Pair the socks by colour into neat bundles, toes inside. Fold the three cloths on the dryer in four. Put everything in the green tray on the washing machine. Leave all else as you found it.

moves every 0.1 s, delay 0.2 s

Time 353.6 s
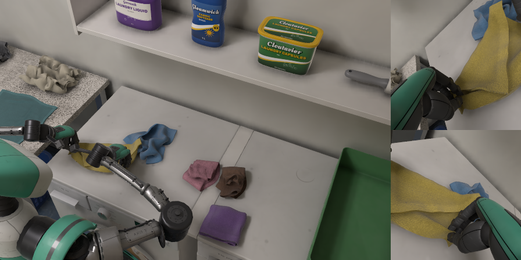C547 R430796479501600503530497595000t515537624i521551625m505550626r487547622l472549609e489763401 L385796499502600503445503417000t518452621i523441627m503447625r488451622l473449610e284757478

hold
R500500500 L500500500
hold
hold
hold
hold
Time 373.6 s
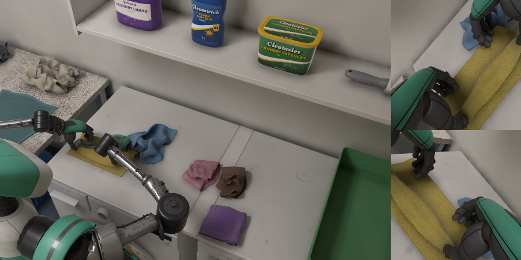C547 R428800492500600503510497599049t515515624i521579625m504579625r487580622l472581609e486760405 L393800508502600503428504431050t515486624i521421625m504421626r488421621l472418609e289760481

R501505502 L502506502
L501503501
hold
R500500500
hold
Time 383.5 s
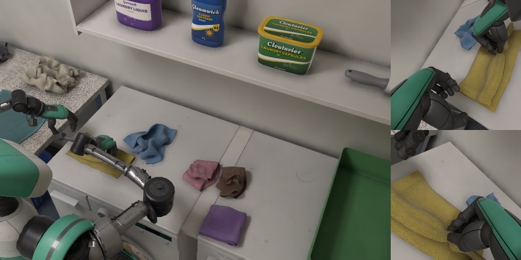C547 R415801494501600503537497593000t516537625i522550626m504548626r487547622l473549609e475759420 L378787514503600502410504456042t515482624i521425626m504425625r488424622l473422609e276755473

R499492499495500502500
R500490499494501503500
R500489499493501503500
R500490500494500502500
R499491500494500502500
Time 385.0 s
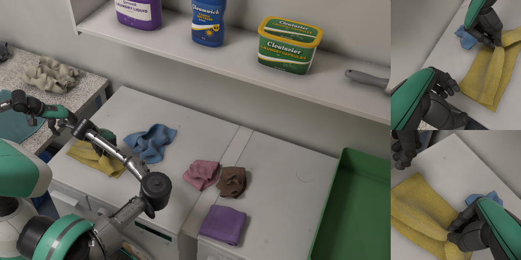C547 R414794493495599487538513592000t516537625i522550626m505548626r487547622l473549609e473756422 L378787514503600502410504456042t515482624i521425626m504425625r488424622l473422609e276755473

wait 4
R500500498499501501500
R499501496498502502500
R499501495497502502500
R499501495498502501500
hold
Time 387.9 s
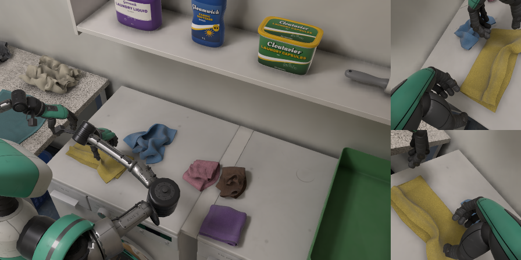C547 R416786487499600495522505597047t515516625i521578626m504578625r487578622l472580610e479755416 L378787514503600502410504456042t515482624i521425626m504425625r488424622l473422609e276755473

hold
R501500498500498500500t500505500i500495500m500495500r500495500l500497500e503497497 L502500499500501500500t500495500i500506500m500505500r500505500l500506500
R502500496500495500500 L505500499
R504500493501491500500t500506499i500498500m500499500l500496500 L509500498500501500500i500507500m500505500r500505500l500505500
R504500491501489500500t501515497i500493499m500497500 L512499498500502500500t500496500i500507500m500505500r500505500l500505500
R505500488502486500500t500499500i500499500m500499500 L516500497t500496500i500507500m500505500r500505500l500505500
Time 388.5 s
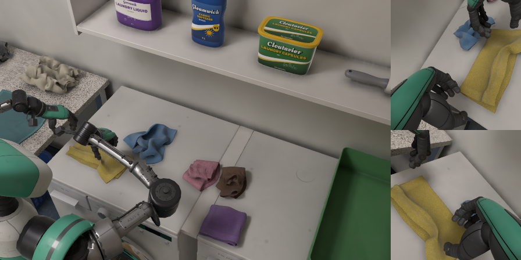C547 R417786487499600495518505598039t515520625i521574626m504574625r487575622l472578610e481754414 L378787514503600501410504457034t515479624i521429626m504429626r488428622l473427609e277756473

R505500487502484499500t500496501 L517500496500502500500t500496500i500507500m500506500r500505500l500505500
R505501486501483500500 L519501496500503500500t500496500i500507500m500506500r500505500l500505500
R505500486501483500500t500497500 L519501496500503500500t500496500i500507500m500506500r500505500l500505500e513499509
R504501485502483500500 L519502496500503500500t500495500i500507500m500506500r500505500l500505500
R503502485502484500500 L519502495t500495500i500507499m500506500r500505500l500504500
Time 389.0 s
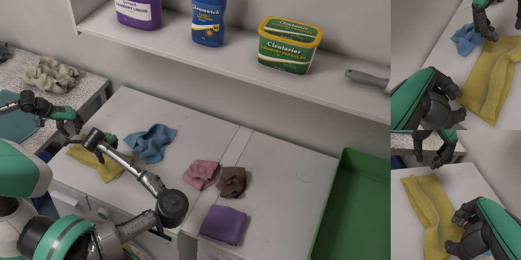C547 R419786481500600498494502600036t515522625i521572626m504573625r487573622l472576610e486756406 L386787512503600501408503460019t515473624i521440626m504437626r488436622l473434609e283757477

R503502485502483501500 L521503494500502500500t500495500m500506500r500505500l500505500
R503502485501483501500 L522504494500502500500t500495500m500506500r500506500l500504500
R502503484501482501500 L523506493500503500500t499495500i500501500m500505500r500506500l500505500
R501503483502482501500 L524509493500503500500t499495500i500501500r500505500l500505500
R501504483502483501500e507501479 L523511493t500495500
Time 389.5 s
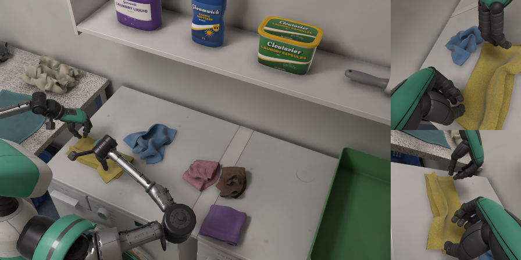C547 R421787474500600501465499594037t515520624i521573626m504573625r487573622l472576610e491759395 L396789510503600501407503464003t516466624i521449625m504447626r488444622l473442609e291757482

R501505484502484501500 L521512494500502499500t500495500
R500505485501485501500 L516514495t501496499i500502499m500501499
R499504485501487501500 L512515496t502484494i499509497m500504498e508503502
R498503487501489501500 L507516497t502480491i499511495m500505497
R498503489501491501500 L505516498t501490497i499507498m500502499
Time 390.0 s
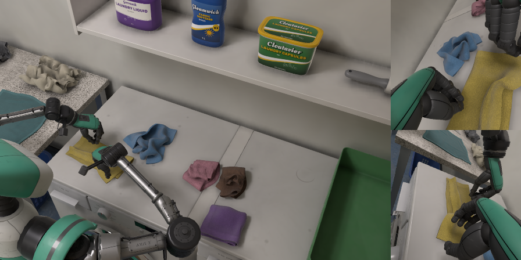C547 R421789466498600504439495579037t515520624i521573626m504573625r487573622l472576610e494760385 L407795507503600501405503468000t515460625i521449625m504450626r488449622l473447609e300760486

R498503492500494501500 L502515499t501499500i500503499m500499500
R499502495500497501500 L501511500
L500506500t501497499i500504499m500503500r500504500l500502500
R500500499500499500500 L500502500t503482493i499510496m501507498l500504500
Lt505469484i498517492m501510495
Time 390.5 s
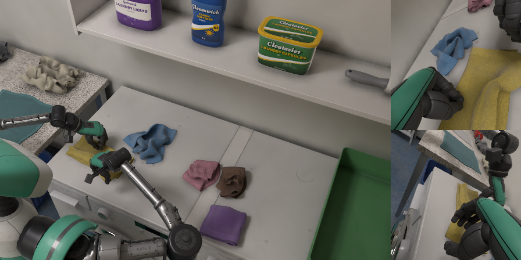C547 R420791461495600505429493570037t515520624i521573626m504573625r487573622l472576610e495761381 L410802506503600501405504468000t514459624i521451625m504450625r488449622l473447609e301762486

Lt506463479i497521489m501511494
hold
Li497522489
Lt506468481i497522489
L500501500
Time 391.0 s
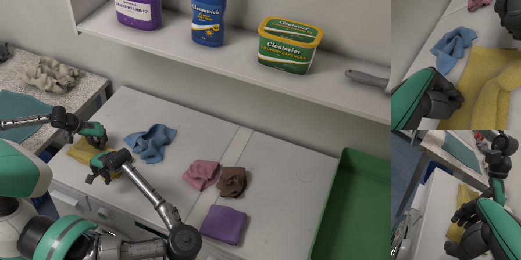C547 R420791461495600505428493569037t515520624i521573626m504573625r487573622l472576610e495761381 L410803506503600501405504468000t514454623i522450626m505452625r488453622l473451609e301763486

L500502500m500512494
hold
hold
Lt506467480
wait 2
L499500498
L498500496
L496501493
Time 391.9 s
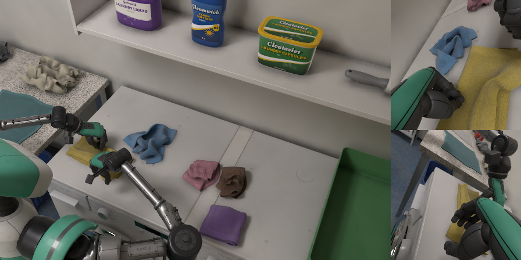C547 R420791461495600505428493569037t515520624i521573626m504573625r487573622l472576610e495761381 L410803506504600501405504468000t514454623i522450625m505453626r488453622l473451609e301763486

L495501491
L494500489
L493500488
L493500487500500501500
L493500487
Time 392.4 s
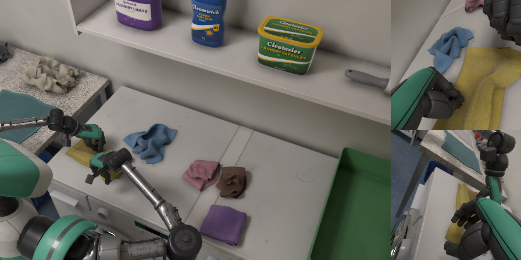C547 R420791461495600505428493569037t515520624i521573626m504573625r487573622l472576610e495761381 L408803503504600501405504468000t514454623i522450625m505453626r488453622l473451609e299763485

L494500488
L494500490
L495500492
L497500494
hold
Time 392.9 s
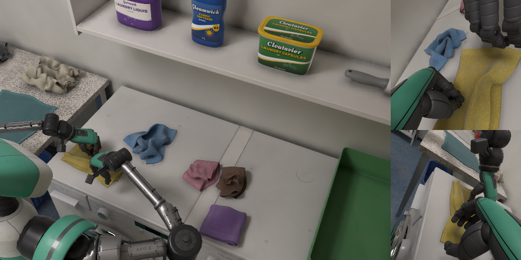C547 R420791461495600505428493569037t515520624i521573626m504573625r487573622l472576610e495761381 L404803496503600501405503468000t514454623i522450625m505453626r488453622l473451609e295763483

hold
hold
R500501500 L499497499t505472484i497518491m500508494r499497500l499498501
R500502501500499500500 L499493499t503493495i499502498m499491501r499489501l497489502
R501503502500497500500 L498488500500498500500t501519502i501482501m500481501r499478502l498476501
R501503503500496500500 L497485500500497499500t501528503i500475500m500477501r500479500l501475499
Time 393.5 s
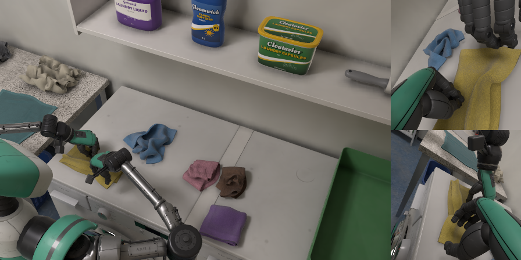C547 R420791461495600505428493569037t515520624i521573626m504573625r487573622l472576610e495762381 L404803495503600501405503468000t514454622i522450625m504452625r487451622l472449610e294762483

R501504503500496500500 L495484501500495499500t501527503i500479500m500484499r501486499l502484498
R501505502500496501500 L492486501500494500500i499488499m500488499r501491499l502492499
R501505502500496501500 L487487500500491500500r500494499
R501504502501496501500 L483489500500488500500
R501504502501496500500 L479490500500486500500
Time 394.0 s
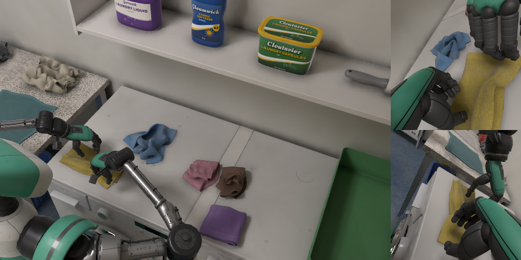C547 R421793462495600505424493565037t515520624i521573626m504573625r487573622l472576610e495763382 L402796495504600501408504462039t515481625i522425625m504428625r488427622l472423609e293760483

R501504502501497500500 L477492500500485501500r500499500
R501505503500497500500 L477495499500484501500
R501506503500496501500 L478499498500484500500
R502508503500496500500 L478503496500483500500e486495491
R502509503500496500500 L479507495500482500500
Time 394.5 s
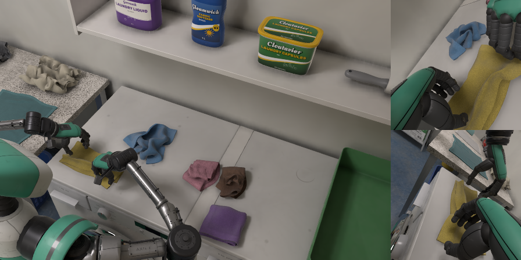C547 R421795463493600505420492560037t515520624i521573626m504573625r487573622l472576610e495764382 L391792495503600502419504441044t515483625i521424625m504424625r487423621l473421610e285758479

R501509503500497500500 L483510495500485501500
R501510502500497500500 L488513496499489501500
R501511501500498500500 L493514498499493501500
R501510501500498500500 L497515499500496500500
R500508501 L499513500
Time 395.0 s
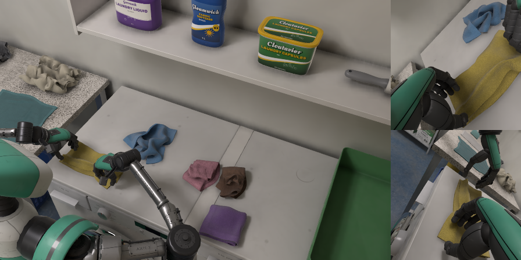C547 R422800465493600505417491555037t515520624i521573626m504573625r487573622l472576610e494766383 L382796493502600503438504422044t515483625i521424625m504424625r487423621l473421610e280757475

R500506500 L500510500
L500506500
hold
hold
hold
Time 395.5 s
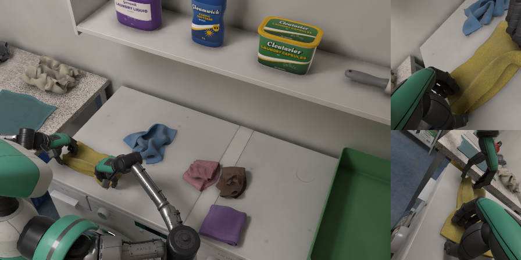C547 R422804465493600505416491553037t515520624i521573626m504573625r487573622l472576610e494768383 L381801493502600503441504420044t515483625i521424625m504424625r487423621l473421610e279759475

R499500500t500505500i500494500m500496500r500495500l500496500 Lt500494500i500504500m500505500r500505500l500503500
R498501501
R497501502i500494500m500495500r500495500l500496500 Lt500494500i500504500m500505500r500505500l500503500
R497500502t500504500i500494500m500496500r500495500l500495500 Lt500495500i500504500m500505500r500505500l500503500
R497500502t500504500i500494500m500496500r500495500l500495500 Lt500495500i500504500m500505500r500505500l500503500
R497500502t500504500i500494499m500496500r500495500l500494500 Lt500495500i500504500m500505500r500505500l500504500
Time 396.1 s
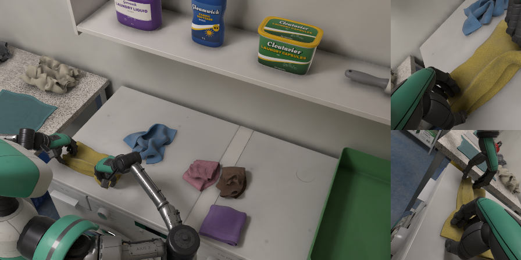C547 R421804466493600505416491553027t515525624i521566626m504568625r487568622l472571610e494768384 L381801493502600503441504420033t515477625i521428625m504429625r487429621l473424610e279759475

Rt500504500i500494500m500496501r500495500l500494500 Lt500495500i500504500m500505500r500505500l500504500
R498500501t500504500i500495500m500496501r500495500l500494500 Lt500495500i500504500m500505500r500505500l500504500
Rt500504500i500495500m500496500r500495500l500494500 Lt500495500i500504500m500505500r500505500l500505500
Rt500504500i500494500m500495500r500494500l500494500 Lt500495500i500504500m500505500r500505500l500505500
Rt500504500i500494500m500495500r500494500l500493499 Lt500495500i500504500m500505500r500505500l500505500
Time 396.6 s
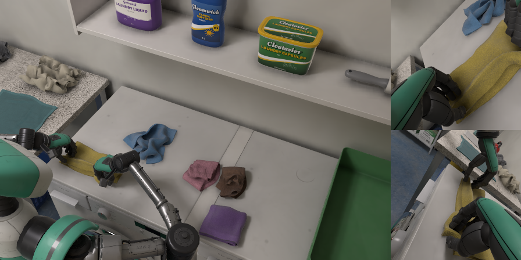C547 R420803466493600505416491553012t515532624i521557626m504561625r487559622l472561610e493768386 L381801493502600503441504420016t515468625i521435625m504438625r487438621l473431610e279759475

Rt500505500i500494499m500495500r500494500l500493499 Lt500495500i500504500m500506500r500505500l500506500
Rt500505500i500493498m500495500r500494500l500494500 Lt500494500i500504500m500506500r500505500l500506500
Rt500506499m500495500r500494500l500495500 Lt500494499i500504500m500506499r500505500l500506500
Rt500502499m500495500r500495499 Lt500494499i500505500m500506499r500505500l500506500
Ri499498499m500494499 Lt500493499i500505500m500506499r500505500l500506500
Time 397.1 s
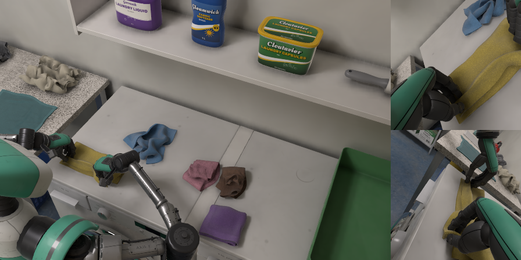C547 R420803466493600505416491553004t515534625i522552626m504555626r487550622l472551609e493768386 L381801493502600503441504420003t515462625i521441625m504446626r487446622l473440610e279759475

R501500500m500494499 L500498500t500497499i500506499m500506499r500505500l500506500
R501498501500501500500m500494499 L500496501i500507499m500506499r500504500l500506500
R501494502499502499500t501514496i499492497m500497498 L501493502i499507499m501503498l500505499
R502490502499503499500t503529489i498485494m501494496 L501491503i499507499
R502487503499504499500t505541480i498478490m501491494 L502488504500501500500i499507499
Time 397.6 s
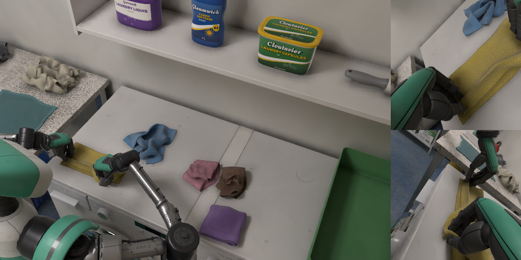C547 R420803467493600505416491554003t515533625i521552626m504550626r487548621l472549609e493768386 L381801494502600503441504420002t515464626i522445626m503449627r487452622l473449610e279759475

R502485503500504499500t506540479i499477489 L502486504t501486496i499507498m500505498
R502485504500504499500t506540479m501489494e501490503 L502486504500502500500t503471488i499514494m501509496
R502486503499504499500i498476488 L501487504t505458479i498520490m501513494
R502489502499503499500t506541478 L501490504t505457477i498522489m501513493
R501492501499502499500 L501493502m501513493
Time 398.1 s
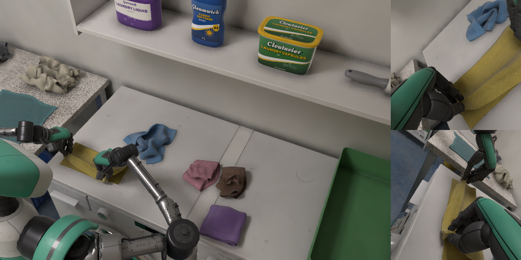C547 R422796468495600504420494560000t515535625i521551626m502550625r487548622l472549609e493764388 L382794496502600503439504421000t516463625i522448626m504449626r487453622l473451609e280757476

R501495501 L500496501t504458477
R500497501500501500500 Li498524488m501513493
hold
Lm502513493
Rm503489494 Li498525488
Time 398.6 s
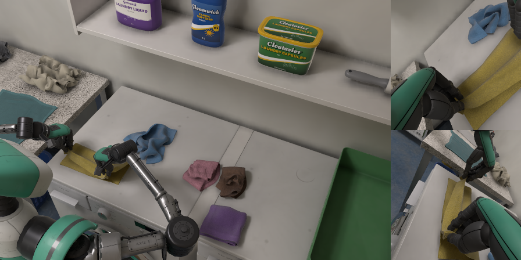C547 R422794469496600503422495562000t515536625i522551626m502550625r487548622l472549609e493763389 L382792497502600503439504421000t516461625i521446626m502451625r487453622l473451609e281757476

R500499500 L500499500500501501500
R501496502 L501497501m500513493
R503492505500501500500 L502494503i497526488
R504487508500503500500 L503492505500501500500
R506484511500504500500 L504489507
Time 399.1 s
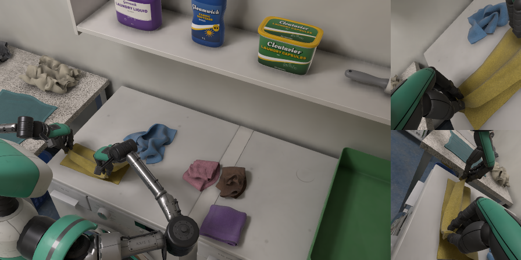C547 R422792470496600503422495562000t515536625i522551626m502550625r487548622l472549609e493763389 L383791497501600503438503421000t517461625i522446627m505450626r487453622l473451609e281756476

R507481515501505500500 L505488509500502500500
R508480517501507500500 L506487511
R509481518500508500500 L506488513500502500500
R510483519500508500500 L506489513e505493504
R510486520500509500500 L506491514500502500500e506495504
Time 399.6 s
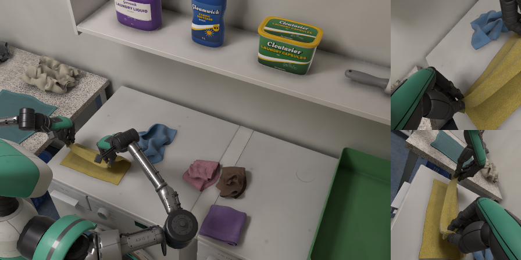C547 R426784476496600504428495569000t514536625i522551626m502550625r487548622l472549609e492761393 L385786501501600503437503423000t517461625i522446627m504451626r487453622l473451609e284755478

R510488521501510500500 L508491515500502500500
R511490522500512500500 L509492516500502499500
R512490523500513500500 L509493518500502499500
R512491523500514500500 L509494519500502500500
R512493524501514500500 L509495519
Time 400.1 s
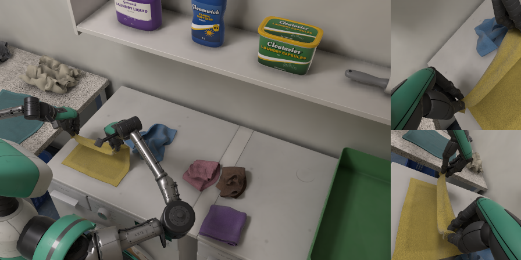C547 R432777488497600504443495582000t514536625i522551626m502550625r487549622l472549609e490757400 L389781510502600502434503425000t517461625i522446627m504451626r487453622l473451609e289754481

R512497524501514499500e495492510 L509497519
R512501523500513499500 L509501519
R512504523500513500500t507540479 L509505520
R512509523500513500500 L509509519
R512512523501512500500 L509512519
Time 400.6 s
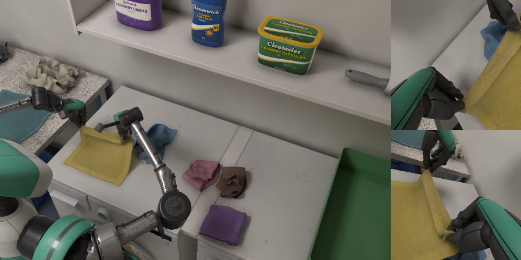C547 R437776499498600504461495592000t513536624i522551626m502550625r487549622l472549609e487754404 L394781519501600502433502426000t517461625i522446627m504451626r487453622l473451609e294754484

R511514522501511499500 L509514519
R510515520500511500500 L508514517
R509516518500511500500 L507515516
R509518517501510500500 L507516514
R508519515501509499500 L506518513e506503502
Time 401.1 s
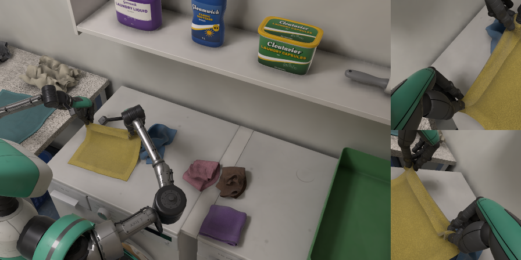C547 R443784512499600505482495598000t513536624i522551626m502550625r487549622l472549609e483756411 L399788529501600502433502426000t517461625i522446627m504451626r487453622l473451609e300757486

R507518513500508499500 L505517511
R506517510500507500500e496502505 L503515509
R504513507500505500500 L502512506
R504509504501504500500 L501508504
R502505502
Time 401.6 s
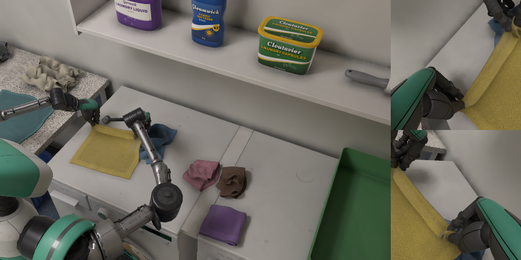C547 R446792518500600505494495600000t513536624i522550626m502550625r487549622l472549609e481758413 L401796534501600502433502426000t517461625i522446627m504451626r487453622l473451609e303759487

hold
R501499500500500499500
hold
hold
hold
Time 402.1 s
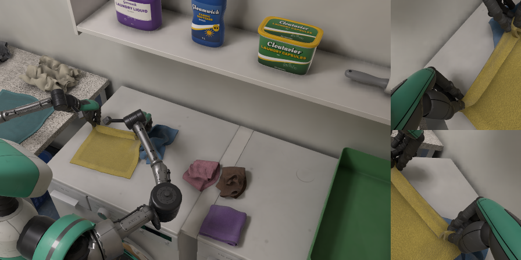C547 R446794519500600506497494600000t513536624i522550626m502550625r487549622l472549609e481758414 L402797535502600502433503426000t517461625i522446627m504451626r487453622l473451609e304759487

hold
R499496496500499500500 L498497497
R497492494500497500500 L496493494
R495486490500495500500 L494487490
R493481487500494500500 L493483487500500499500
R491477484499493500500 L492479484
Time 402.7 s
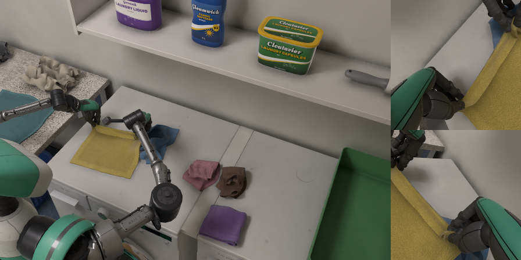C547 R445792517500600506494494600000t513536624i522550626m502550625r487549622l472549609e481758413 L401795533502600502433503426000t517461625i522446627m504451626r487453622l473451609e302759487

R489475483499492499500 L491477483
R489473483500492499500 L491475482
R489473482500494500500 L491475482
R489473482500495501500 L491475483
R490474483499497500500 L492474483500501500500
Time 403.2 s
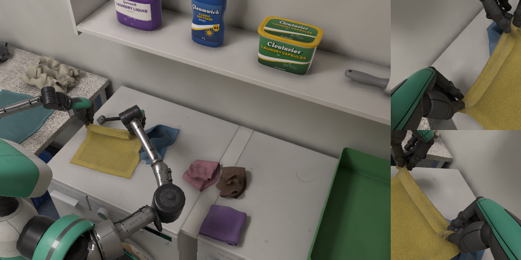C547 R441782510500600505483495598000t513536624i522550626m502550625r487548622l472549609e483755410 L397786526503600503433504426000t517461625i522446627m504451626r487453622l473451609e298756485

R490473484499497500500e502486497 L492474484
R490473484 L492473485
R490473484500498500500 L491473486e495488498
R490473483 L491473485e494487497
R490474483500498500500 L491474485
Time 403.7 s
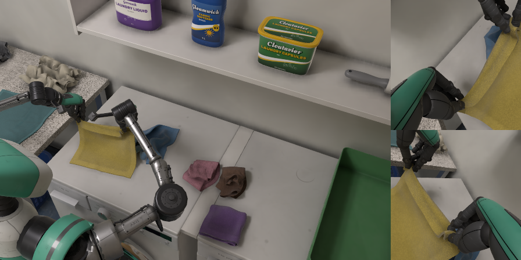C547 R436768501499600505477495597000t513536624i522551626m502550625r487548622l472549609e485748408 L393772517503600503432504426000t517461625i522446627m504451626r487453622l473451609e294751484

R489473482500498500500 L491474484
R489476482500498500500 L490476484
R489475482500498500500 L490476483
R489476481499498500500 L489476483
R487475480499497500500 L489475482
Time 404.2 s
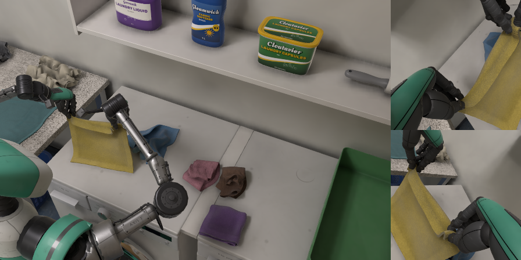C547 R431756493500600506475495597000t513536624i522551626m502550625r487548622l472549609e486744406 L388760511503600503432504426000t517461625i522446627m504451626r487453622l473451609e292747483

R487476479500497500500 L489476481
R487477478500497500500e499487497 L489477480
R487481477500497500500e500488495 L488481480
R486484477500497500500e500489495 L487484480
R485487476500497501500 L487488479500500501500
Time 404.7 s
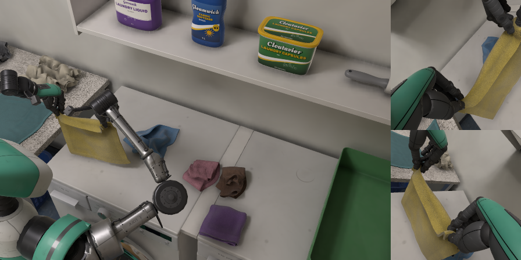C547 R425743482500600505470495595000t514536624i522551626m502550625r487548622l472549609e485738405 L382747501503600503433504426000t517461625i522446627m504451626r487453622l473451609e289742481

R485491475499497501500 L487492478
R486494476499497500500 L488494479
R487496479500497500500 L489495481
R489497483500497500500 L490497485
R493498488 L493498489
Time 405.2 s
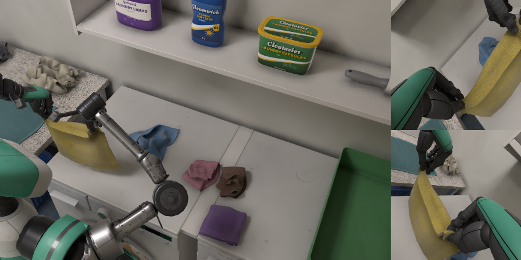C547 R418739471499600505466495594000t514536624i522551626m502550625r487548622l472549609e486735403 L377742491503600503433504426000t517461625i522446627m504451626r487453622l473451609e286740478

R496499494 L496499494
hold
hold
hold
hold
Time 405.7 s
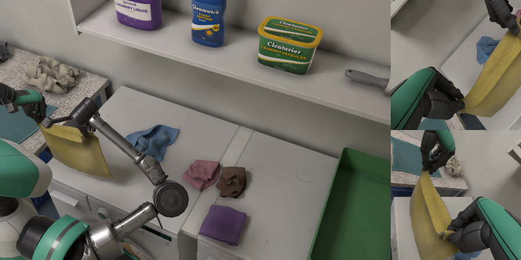C547 R415738466499600505463495593000t514536624i522551626m502550625r487548622l472549609e486735402 L373741486502600503433504426000t517461625i522446627m504451626r487453622l473451609e284740477

hold
hold
hold
hold
hold
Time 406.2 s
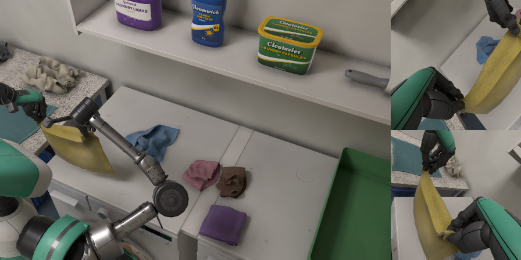C547 R415738466499600505463495593000t514536624i522551626m502550625r487548622l472549609e486735402 L373741486502600503433504426000t517461625i522446627m504451626r487453622l473451609e284740477

hold
hold
hold
hold
hold
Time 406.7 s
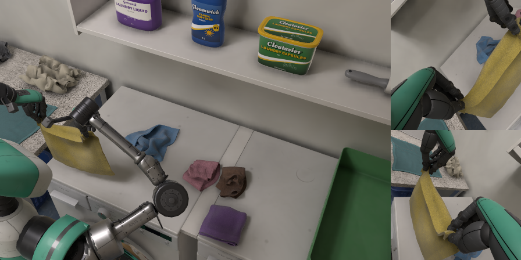C547 R415738466499600505463495593000t514536624i522551626m502550625r487548622l472549609e486735402 L373741486502600503433504426000t517461625i522446627m504451626r487453622l473451609e284740477

hold
hold
hold
hold
hold
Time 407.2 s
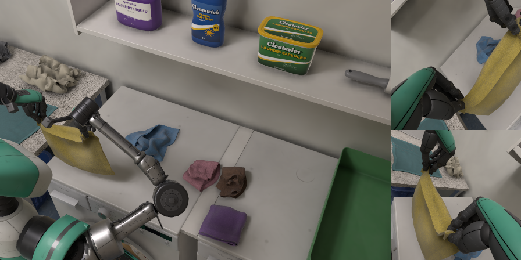C547 R415738466499600505463495593000t514536624i522551626m502550625r487548622l472549609e486735402 L373741486502600503433504426000t517461625i522446627m504451626r487453622l473451609e284740477

hold
hold
hold
hold
hold
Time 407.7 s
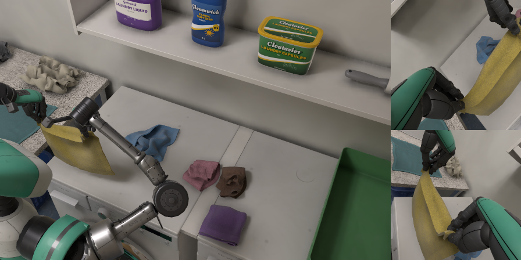C547 R415738466499600505463495593000t514536624i522551626m502550625r487548622l472549609e486735402 L373741486502600503433504426000t517461625i522446627m504451626r487453622l473451609e284740477

hold
hold
hold
hold
hold
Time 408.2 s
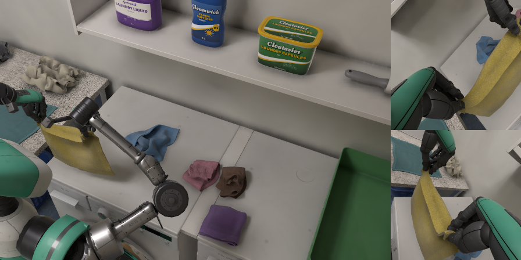C547 R415738466499600505463495593000t514536624i522551626m502550625r487548622l472549609e486735402 L373741486502600503433504426000t517461625i522446627m504451626r487453622l473451609e284740477

hold
hold
hold
hold
R499505498 L500502499
